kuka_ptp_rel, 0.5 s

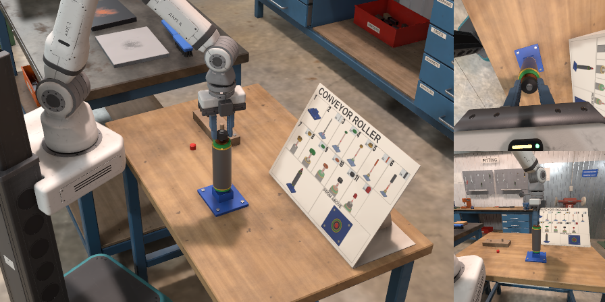R joints 64 14 118 0 48 -121, 253 -387 1022, 0 1 -100, 84 -54 -1, 31. Torso joints 515. Camera -757 -1294 1943, 61 54 -59, 66 -75 0

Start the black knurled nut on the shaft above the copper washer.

PTP_REL {A1 -0.11, A2 -0.15, A3 0.27, A4 -0.24, A5 -0.43, A6 56.57}
GRIP(0.4)
